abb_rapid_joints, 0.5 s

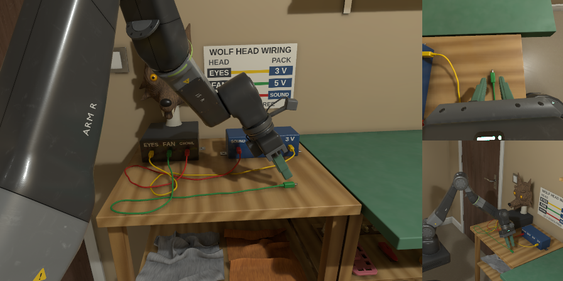R joints 28 41 87 -39 42 85, 504 -402 49, 3 -50 -87, -100 -7 0, 28. Torso joints 372. Camera -75 -206 347, 94 -3 -34, -4 -100 -3
MoveAbsJ [28.1,40.6,87.3,-39.0,42.1,85.1], vmax, fine, tool0;
g_MoveTo 27.8;
Set_torso [372.2];

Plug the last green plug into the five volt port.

MoveAbsJ [29.3,43.9,87.9,-41.9,38.6,87.9], vmax, fine, tool0;
